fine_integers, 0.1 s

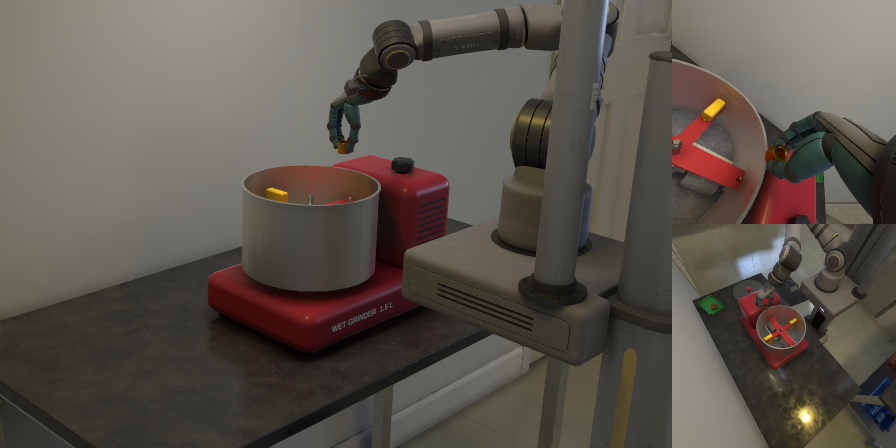R 475 -4 293, 0 0 -100, 98 -18 0, 17, tips 13 25 104, 20 55 105, 5 54 105. Base. Camera -679 1227 731, 65 -69 -33, -72 -70 4
47461,-423,29250,24084,20138,-51,1698,1296,2512,10427,1952,5517,10539,509,5423,10546,0,0,0

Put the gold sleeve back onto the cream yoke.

46186,5485,28329,22655,21802,60,231,1372,3515,10136,1910,5094,10436,502,4828,10340,-5,8,0
